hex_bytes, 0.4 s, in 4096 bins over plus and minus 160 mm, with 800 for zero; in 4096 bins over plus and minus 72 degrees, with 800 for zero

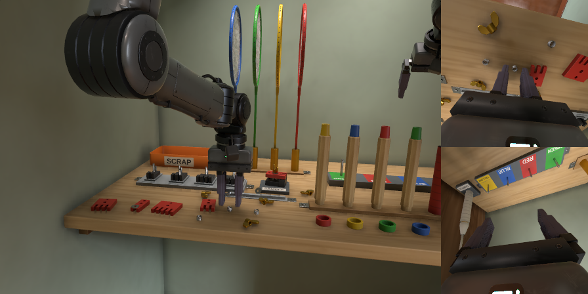R 499 50 832, 18 82 54, -94 -2 34, 94. L 24 291 733, 0 100 0, -98 0 19, 27. Base. Camera 318, 0 22 97, 100 -1 0

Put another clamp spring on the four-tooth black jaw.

8008008008008008000007FC7FD89E800800800B67800800800
